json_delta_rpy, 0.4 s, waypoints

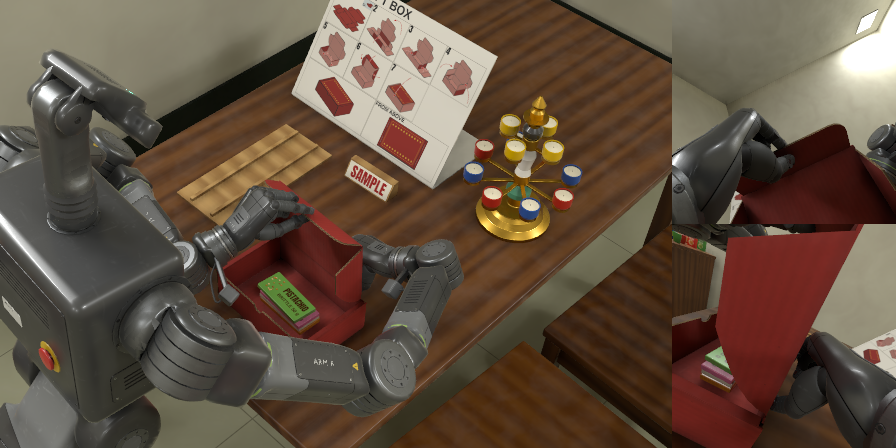R 471 -28 52, -30 38 -88, -6 91 41, 27, tips 15 17 124, 14 76 125, 6 43 74, -10 41 66, -22 39 59. L 415 -2 243, 92 -22 -32, -33 -2 -94, 0, tips 16 -39 123, 17 -50 125, 7 -45 63, -10 -43 56, -22 -42 51. Base. Camera -399 -896 1468, 49 49 -72, 74 -67 5

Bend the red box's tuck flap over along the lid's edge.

{"right": {"position": {"x": -0.5, "y": 0.2, "z": 0.0}, "rotation": {"roll": 0.0, "pitch": 0.0, "yaw": 0.1}, "grip": 0.27, "thumb": {"thumb_x": 0.2, "thumb_y": 0.1, "thumb_z": 0.0}, "index": {"index_x": 1.0, "index_y": -1.0, "index_z": 1.0}, "middle": {"middle_x": -0.3, "middle_y": 0.2, "middle_z": -0.7}, "ring": {"ring_x": 0.0, "ring_y": 0.0, "ring_z": 0.2}, "little": {"little_x": 0.2, "little_y": 0.0, "little_z": 0.0}}, "left": {"position": {"x": -6.8, "y": -0.4, "z": -29.8}, "rotation": {"roll": 0.6, "pitch": -9.5, "yaw": -0.1}, "thumb": {"thumb_x": 3.5, "thumb_y": -31.2, "thumb_z": -16.1}, "index": {"index_x": 7.0, "index_y": 32.0, "index_z": -19.2}, "middle": {"middle_x": 0.0, "middle_y": 0.8, "middle_z": 0.5}, "ring": {"ring_x": -0.1, "ring_y": -0.3, "ring_z": -0.1}, "little": {"little_x": 0.6, "little_y": 0.4, "little_z": 0.2}}, "base": {"forward": -0.1, "left": -0.1, "turn_left": 0.0}}
